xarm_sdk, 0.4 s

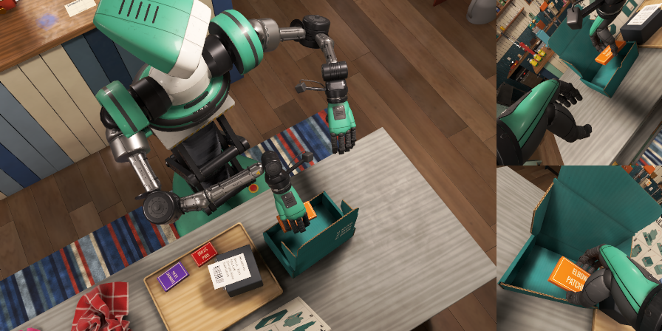R 529 39 999, 2 7 -100, 97 -23 0, 51, tips 16 11 125, 21 77 125, 4 78 125, -12 78 121, -27 74 109. L 431 263 1065, 10 -4 -99, -85 51 -11, 52, tips 15 -13 124, 21 -80 125, 4 -80 125, -12 -81 122, -28 -83 109. Base. Camera 926 -293 2395, -40 20 -89, 60 79 -9
right.set_servo_cartesian([529.0, 39.3, 999.1, 179.9, -4.3, 76.9])
right.set_gripper_position(451)
right.move_thumb(15.6, 11.4, 124.5)
right.move_index(20.9, 77.0, 125.5)
right.move_middle(3.9, 77.5, 125.1)
right.move_ring(-12.3, 77.9, 121.3)
right.move_little(-27.2, 73.6, 109.0)
left.set_servo_cartesian([431.2, 263.4, 1065.3, -173.8, 1.0, -120.8])
left.set_gripper_position(460)
left.move_thumb(15.3, -13.4, 124.0)
left.move_index(21.2, -80.4, 125.1)
left.move_middle(4.0, -80.4, 124.9)
left.move_ring(-12.3, -80.9, 121.6)
left.move_little(-27.7, -82.7, 109.2)
base.move(0.0, 0.0, 0.0)

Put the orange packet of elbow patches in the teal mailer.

right.set_servo_cartesian([568.1, 84.1, 938.5, 179.8, -1.3, 84.6])
right.set_gripper_position(318)
right.move_thumb(15.6, 25.2, 123.3)
right.move_index(20.3, 68.8, 124.4)
right.move_middle(4.1, 73.6, 124.1)
right.move_ring(-12.4, 76.1, 121.3)
right.move_little(-27.2, 73.5, 109.0)
left.set_servo_cartesian([431.2, 263.4, 1065.4, -173.9, 0.9, -120.8])
left.set_gripper_position(463)
left.move_thumb(15.4, -13.6, 124.0)
left.move_index(21.2, -80.5, 125.3)
left.move_middle(4.0, -80.2, 124.9)
left.move_little(-27.8, -83.1, 109.9)
base.move(0.0, -0.1, 0.0)
